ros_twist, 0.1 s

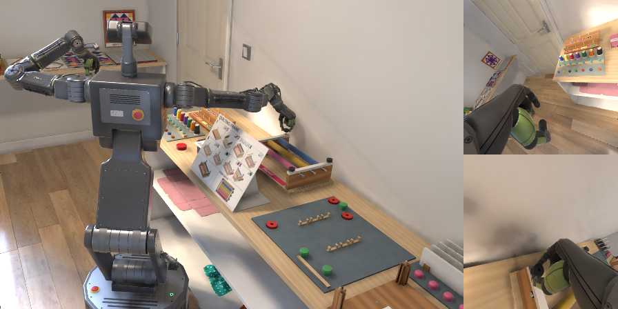R 430 -707 939, 0 0 -100, -25 -97 0, 12, tips 16 28 124, 15 64 125, 7 45 63, -10 43 56, -22 42 51. L 400 267 1168, 0 -1 -100, -96 27 0, 16, tips 17 -26 107, 17 -69 108, 6 -44 74, -10 -40 66, -22 -39 60. Base. Camera -1781 -431 1857, 90 0 -44, 3 -100 6

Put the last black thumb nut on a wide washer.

right_twist: {linear: {x: -0.002, y: -0.005, z: -0.008}, angular: {x: 0.00, y: 0.00, z: 0.00}}
right_gripper: {position: 0.000}
right_thumb: {thumb_x: 0.000, thumb_y: 0.000, thumb_z: 0.000}
right_index: {index_x: 0.000, index_y: 0.000, index_z: 0.000}
right_middle: {middle_x: 0.000, middle_y: 0.000, middle_z: 0.000}
right_ring: {ring_x: 0.000, ring_y: 0.000, ring_z: 0.000}
right_little: {little_x: 0.000, little_y: 0.000, little_z: 0.000}
left_twist: {linear: {x: 0.000, y: 0.000, z: 0.000}, angular: {x: 0.00, y: 0.00, z: 0.00}}
left_gripper: {position: 0.016}
left_thumb: {thumb_x: 0.000, thumb_y: 0.000, thumb_z: 0.000}
left_index: {index_x: 0.000, index_y: 0.000, index_z: 0.000}
left_middle: {middle_x: 0.000, middle_y: 0.000, middle_z: 0.000}
left_ring: {ring_x: 0.000, ring_y: 0.000, ring_z: 0.000}
left_little: {little_x: 0.000, little_y: 0.000, little_z: 0.000}
cmd_vel: {linear: {x: 0.000, y: 0.000}, angular: {z: 0.00}}
